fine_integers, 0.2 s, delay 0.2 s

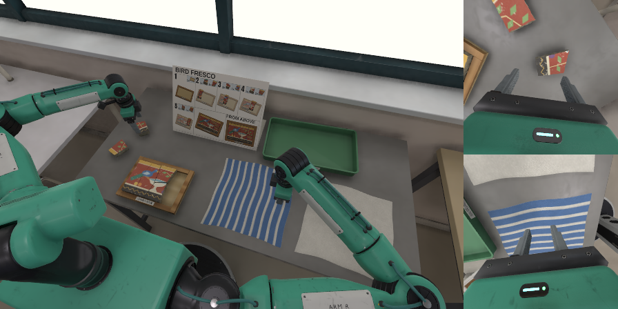R 431 -337 107, 0 -1 -100, -100 -2 0, 41. L 597 352 85, 0 0 -100, 88 48 0, 89. Base. Camera 95 -302 838, 51 21 -84, 31 -95 -4
43113,-33707,10652,22391,-21955,69,4125,59669,35165,8455,16086,26970,-8,8854,0,0,0

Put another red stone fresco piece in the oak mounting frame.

43101,-33707,10653,22394,-21957,60,4125,61578,37349,8321,13103,28479,70,9154,3,10,-1
